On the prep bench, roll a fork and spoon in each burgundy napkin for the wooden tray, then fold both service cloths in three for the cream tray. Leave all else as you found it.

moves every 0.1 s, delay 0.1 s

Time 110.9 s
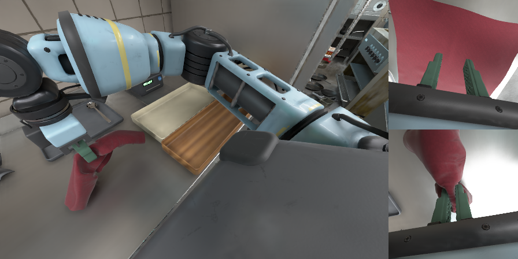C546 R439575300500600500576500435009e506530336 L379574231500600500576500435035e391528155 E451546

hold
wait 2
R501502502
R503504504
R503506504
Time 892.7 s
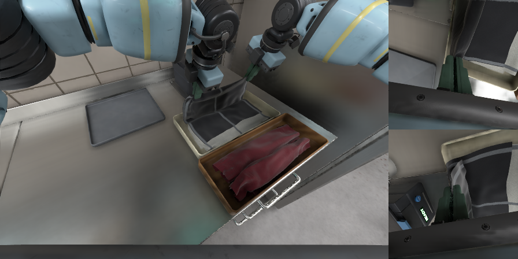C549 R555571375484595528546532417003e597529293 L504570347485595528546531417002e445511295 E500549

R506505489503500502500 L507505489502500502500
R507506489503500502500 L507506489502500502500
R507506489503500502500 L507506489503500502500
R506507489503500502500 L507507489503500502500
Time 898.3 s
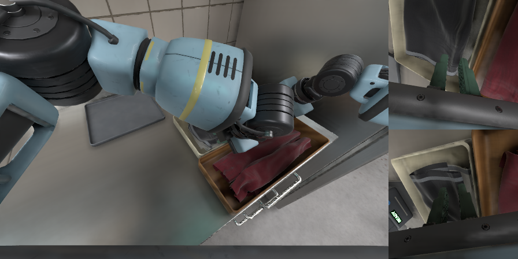C549 R570588350476587544542550424018e632538266 L520588319476587544542550424019e460516294 E500549

R502474497500500500504e501488498 L502474497500500500505
R501478498 L501478498
R501484499 L500484499
R501491500 L500491500
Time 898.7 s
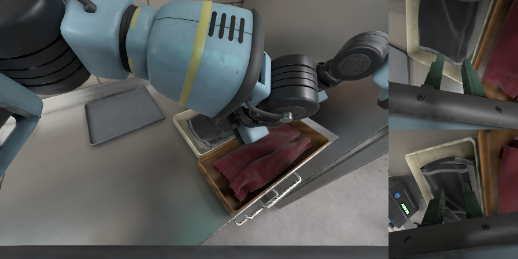C549 R570577348476587544542550424029e633534265 L521577318476587544542550424029e459511292 E500549

R500497500
hold
hold
hold
R500497499499500500503 L498497499499501500503
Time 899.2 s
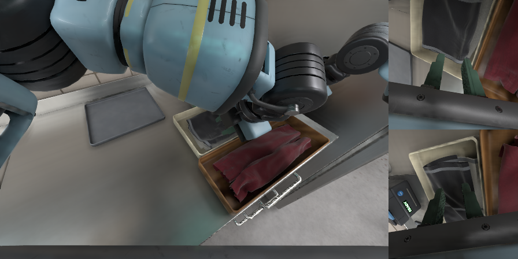C549 R571574348476587544542550424029e633533265 L521574318476587544542550424029e459510291 E500549

R501494498498501499508 L495493498498502499508
R502491497498502499500 L493490497497502499500
R502490497498502499506 L491489497497502499506
R503489496497502498500 L489488496497503498500
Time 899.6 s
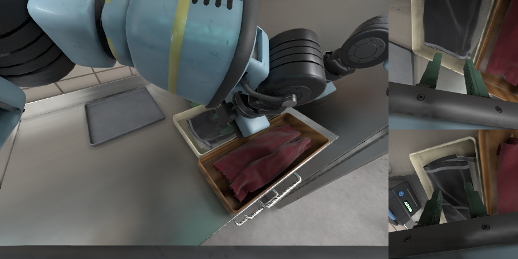C549 R571572347477588542541548422042e632532265 L519571317478588542541547422042e455508292 E500549

R502488495497503498506 L487487495496504498506
R502488495497503498500 L485487494496504498500
R503487494497503498507 L483487493496504498507
R504486493496503499500 L481487492496504498500
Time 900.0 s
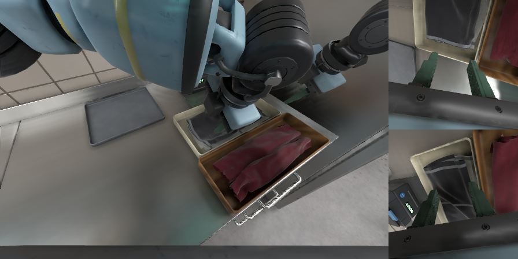C549 R572567345481590539539544419049e631530265 L514566315483591538538542418049e446506292 E500549

R504486492496503499508 L479487491495504498508
R503486492496504498500 L478488490495504499500
R503486492496504498508 L476488489495505499508
R504485491495504498500e496488501 L474489488495505499500
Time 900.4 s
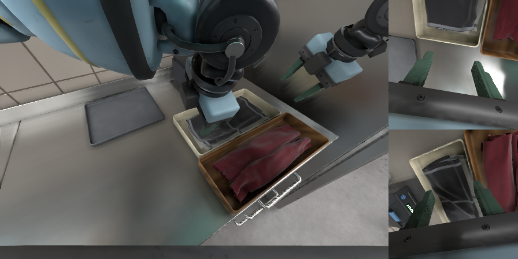C549 R574561342485592535536538415064e631527266 L505560311488594533534535413063e434504291 E500549

R504485489495504498507e497489500 L472489487495505499507
R504485489495505498500e497490500 L470490486495506499500
R504486489495505498507 L468490485495506499507
R504487489495504498500 L467491484495505499500e464501488
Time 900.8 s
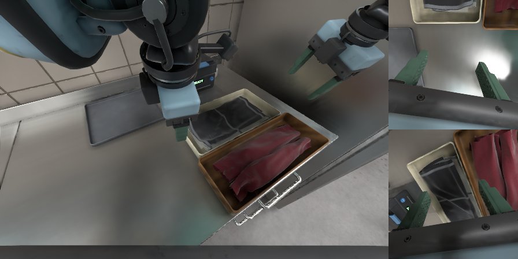C549 R576553337490595528530530409085e630522265 L490555304493596526525527407085e419504289 E500549

R504487488495504499506 L467492483495505499506e464500485
R504487488496504499500 L467492483496505499500
R504488489496504498505 L468493483496505500505
R503489490496503498500 L469494484496504500500
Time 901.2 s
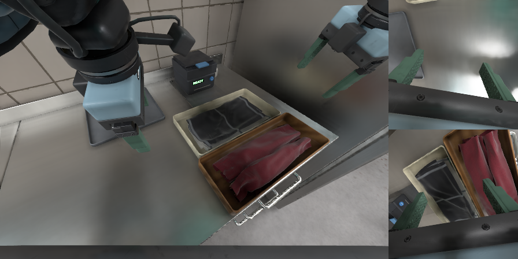C549 R577548332493597523525524406091e629519265 L478552297496598521519521404091e402505283 E500549

R503491490497503499504 L471495486496504500504
R503491491497503499500 L474496487497503500500
R503493492497502499500 L479497488497503500500
R501496495 L488498493
